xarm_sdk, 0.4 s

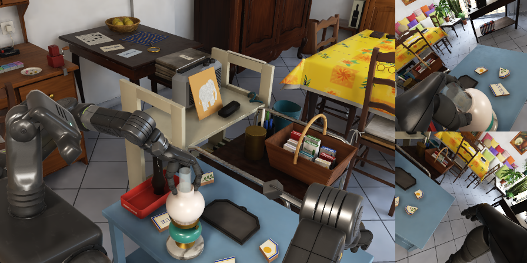R 361 -483 360, 0 0 -100, 100 0 0, 96, tips 15 -12 123, 21 106 124, 4 106 125, -13 107 122, -28 104 102. L 460 -43 227, -8 -19 -98, -89 45 -1, 42, tips 15 -17 124, 24 -74 125, 6 -74 125, -10 -43 56, -22 -42 51. Base. Camera -165 -614 919, 65 55 -51, 65 -76 2
right.set_servo_cartesian([361.4, -482.7, 360.4, -179.9, -0.2, 90.1])
right.set_gripper_position(850)
right.move_thumb(15.0, -12.0, 123.1)
right.move_index(21.1, 105.6, 124.2)
right.move_middle(4.0, 106.3, 125.3)
right.move_ring(-12.5, 106.7, 121.6)
right.move_little(-28.1, 104.4, 102.2)
left.set_servo_cartesian([459.9, -42.9, 227.0, -179.2, -12.2, -117.0])
left.set_gripper_position(372)
left.move_thumb(15.0, -16.9, 124.3)
left.move_index(23.7, -74.1, 125.5)
left.move_middle(5.9, -73.6, 124.8)
left.move_ring(-9.8, -43.0, 56.2)
left.move_little(-21.9, -42.1, 51.0)
base.move(0.0, 0.0, 0.0)

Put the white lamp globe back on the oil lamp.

right.set_servo_cartesian([361.6, -482.5, 360.5, -179.9, -0.2, 90.1])
left.set_servo_cartesian([460.0, -42.4, 220.8, -179.2, -12.2, -117.0])
left.set_gripper_position(379)
left.move_thumb(14.8, -16.0, 124.2)
left.move_index(23.5, -75.4, 125.5)
left.move_middle(5.8, -74.8, 124.8)
left.move_ring(-9.9, -42.3, 56.1)
left.move_little(-21.3, -41.3, 51.6)
base.move(0.0, -0.1, 0.0)
